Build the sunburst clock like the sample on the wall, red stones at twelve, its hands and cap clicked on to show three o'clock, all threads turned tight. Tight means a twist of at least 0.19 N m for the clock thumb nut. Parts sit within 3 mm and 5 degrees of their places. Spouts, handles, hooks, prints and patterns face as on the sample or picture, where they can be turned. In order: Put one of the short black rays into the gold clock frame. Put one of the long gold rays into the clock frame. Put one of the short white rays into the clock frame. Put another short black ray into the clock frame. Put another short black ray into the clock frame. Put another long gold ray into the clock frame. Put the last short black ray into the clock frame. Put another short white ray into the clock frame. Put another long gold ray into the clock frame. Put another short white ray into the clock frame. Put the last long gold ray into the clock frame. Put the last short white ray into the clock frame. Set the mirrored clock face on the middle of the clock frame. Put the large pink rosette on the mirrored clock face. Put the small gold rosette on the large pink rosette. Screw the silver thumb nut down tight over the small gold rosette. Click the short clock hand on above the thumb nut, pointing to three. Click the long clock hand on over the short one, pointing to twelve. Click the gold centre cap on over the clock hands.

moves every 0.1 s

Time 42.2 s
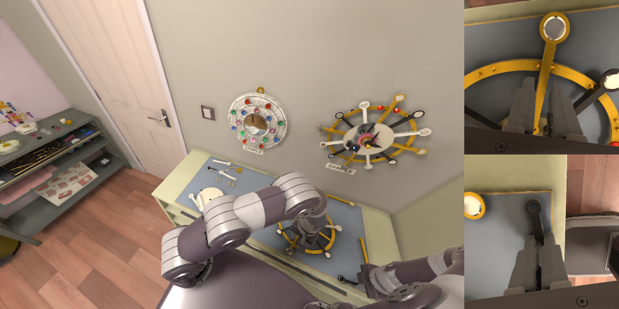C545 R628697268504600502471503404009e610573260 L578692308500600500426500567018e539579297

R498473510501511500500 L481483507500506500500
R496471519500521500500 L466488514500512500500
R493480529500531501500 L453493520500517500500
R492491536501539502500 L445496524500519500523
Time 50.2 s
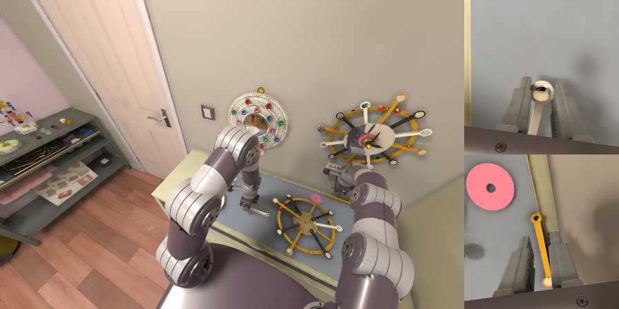C545 R643685364512598516543480588022e602599302 L527684342499600501539500592026e509563319

L563500485499489498500
L558502486500490498500
L551503487500492499500
L539504490500494499500
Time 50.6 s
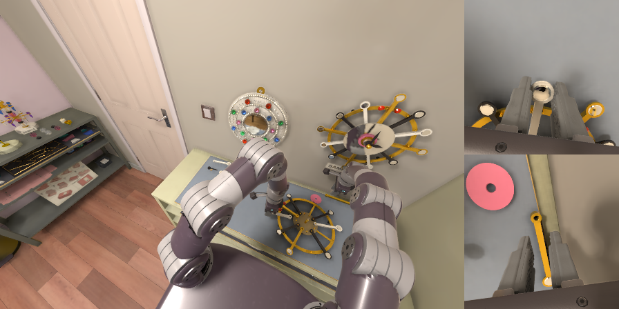C545 R643685364512598516543480588022e601599302 L552685336499600501525500597026e522569313

L526504493500495499500
L514502497
hold
L499499499
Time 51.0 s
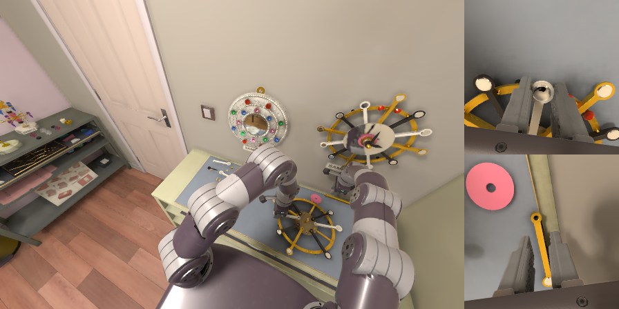C545 R643685364512598516543480588022e601598302 L559686334500600500521500598026e526571312

hold
hold
hold
R498499500
L498499500
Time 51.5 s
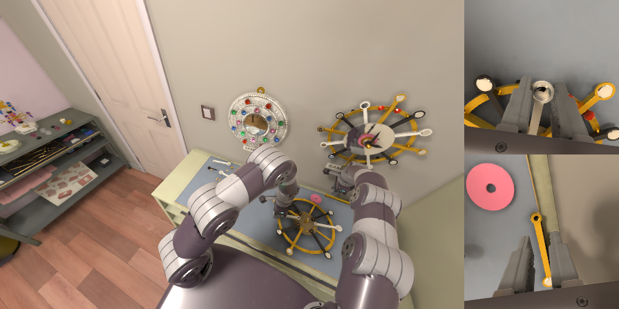C545 R643685364512598516543480588022e601599302 L559686334500600500521500598026e526571312

R498498500
L498499500
hold
hold
R503504498 L500505500
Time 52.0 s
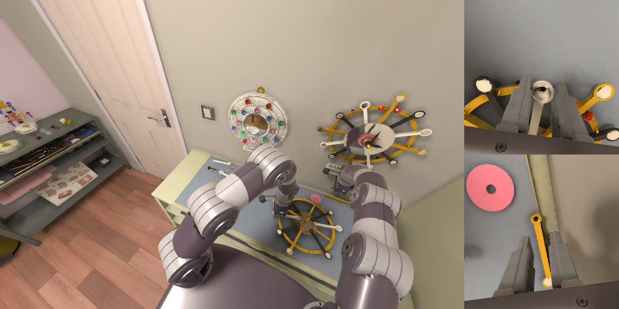C545 R643685365512598516543480588022e601599302 L559686334500600500521500598026e526571312

R507510497 L500510500499500499500
R510516496 L500511500
R510518497 L499510500
R507518498 L499508500
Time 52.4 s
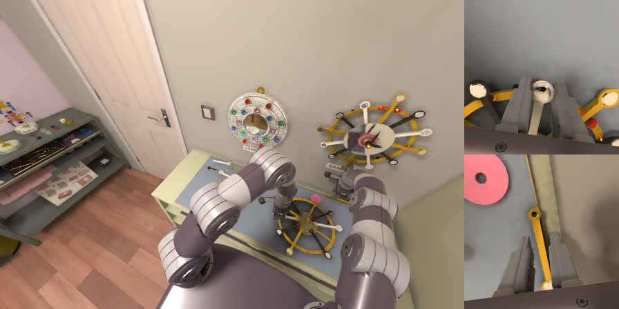C545 R647691363512598516543481588022e604606302 L559691334501600499521501598026e527575314

R503517498 L499507499
R500513499 L499506499
R499510499 L499504499
R499505499 L499502500
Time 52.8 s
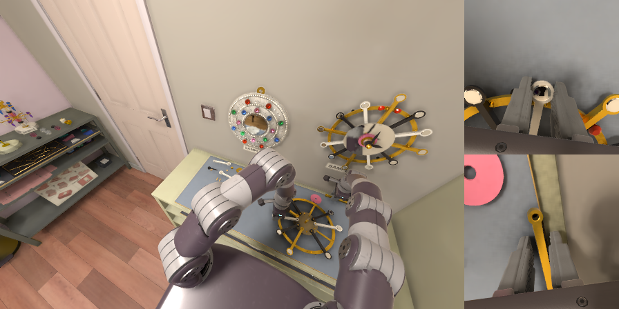C545 R648698363512598516543480588022e605612302 L559694334501600499521500598025e528577314

L499501500
hold
hold
R498499500500500500478 L499500499500500501512
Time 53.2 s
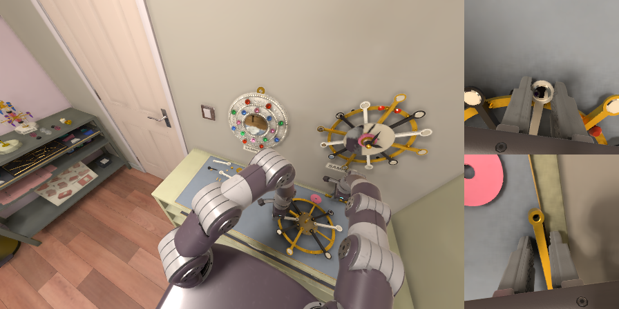C545 R648699363512598516543480588022e605612302 L559694334501600499521500598025e528577314

hold
R499499499
hold
hold
hold
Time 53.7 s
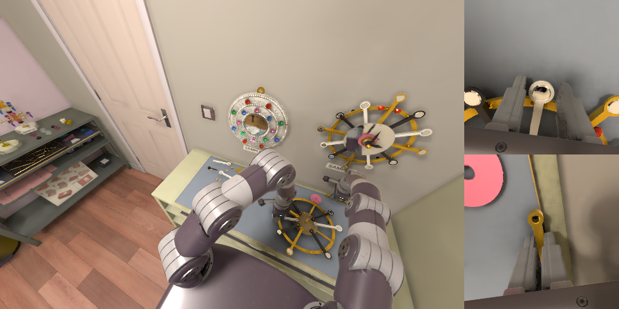C545 R648699363512598516543480588009e605613302 L559694334500600499521501598037e529578314

R499490499 L498490500
R497480498500498500500 L496482503
R486471492498488499500 L484483514500502499500
R473469485495477498500 L471488527500504500500
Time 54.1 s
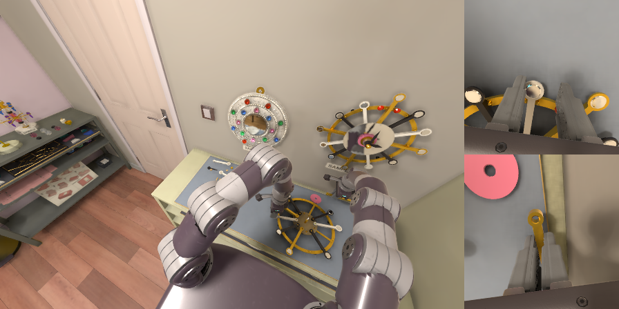C545 R644690361511598516531481593009e603603302 L554689339501600499523500597037e525573315

R461477480492467498500 L461493537500506500500
R453489476491459498500 L456496543501506500493
R451497474491455499500 L454497546501506500500
R452499473491455500500 L454498547501507500500
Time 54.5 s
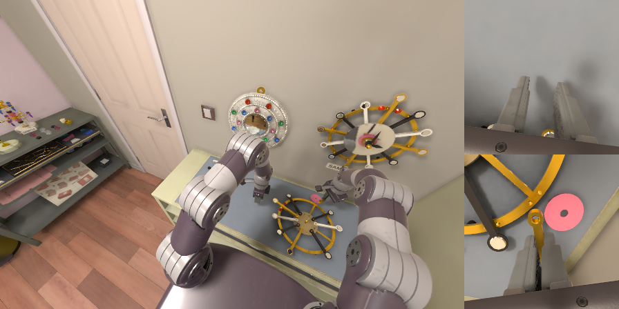C545 R623686350507599509464494593009e593583299 L534687360501600499533500594030e510572329

R455499475492458501500 L453498546501507501500
R459499477494462501500 L453498546501506501500
R468499482496471501500 L453498546501506501500
R479499488497480501500 L453498547501507501500
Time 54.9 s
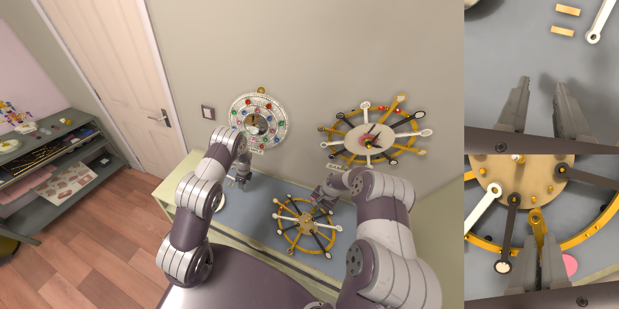C545 R610686343504600505429499570009e588578297 L517686378501600499541500591030e501574337

R489500494498490501500 L454498546501507501500
L455498546501506500500
L457498542501506500500
L462498537501505501500
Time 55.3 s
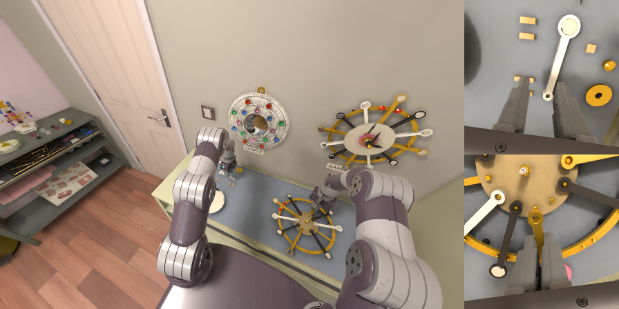C545 R609686342503600503425500566009e587577297 L498686397501600499549500587030e488581345

L471498528501504501500
L480499519501503501500
L490499510
hold
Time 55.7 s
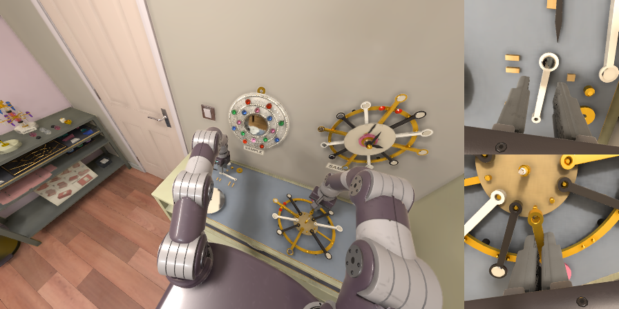C545 R609686342503600503425500567009e587577297 L491685404500600500552500585030e483586349

hold
hold
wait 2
L501499499
R501499499
